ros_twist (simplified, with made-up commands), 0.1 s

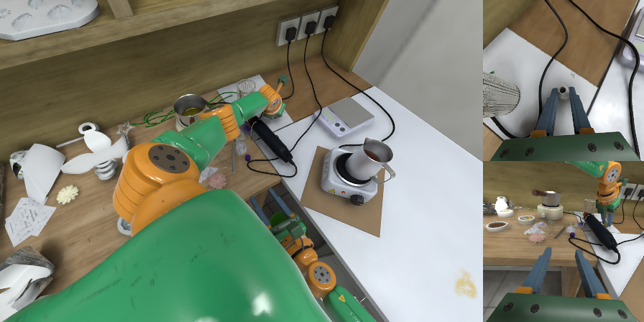R 256 172 56, 19 94 -29, 98 -20 0, 48. L 531 414 24, 54 27 -80, 45 -89 0, 22. Camera 93 55 570, 31 41 -86, 80 -60 0

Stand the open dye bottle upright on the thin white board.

right_twist: {linear: {x: 0.000, y: 0.000, z: 0.000}, angular: {x: 0.00, y: 0.00, z: 0.00}}
right_gripper: {position: 0.048}
left_twist: {linear: {x: 0.000, y: 0.000, z: 0.000}, angular: {x: 0.00, y: 0.00, z: 0.00}}
left_gripper: {position: 0.016}
